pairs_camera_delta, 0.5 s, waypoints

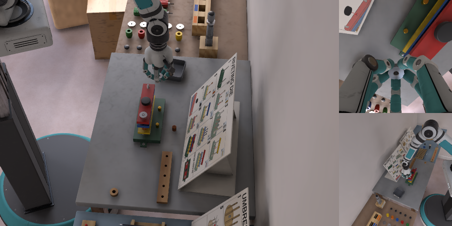R -37 -138 1627, 1 62 79, -89 -35 29, 21, tips 0 -17 146, 18 -5 147, 12 16 147, -10 15 146, -17 -5 147. Base. Camera 1346, 0 -62 -79

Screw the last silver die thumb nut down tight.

position x=-42 y=+17 z=-15 rotation rx=-0.1 ry=-6.3 rz=-7.2 grip=-14 thumb thumb_x=+0 thumb_y=+15 thumb_z=-9 index index_x=-24 index_y=+7 index_z=-15 middle middle_x=-15 middle_y=-20 middle_z=-15 ring ring_x=+13 ring_y=-17 ring_z=-12 little little_x=+23 little_y=+9 little_z=-15 | base forward=+0 left=+0 turn_left=+0.0
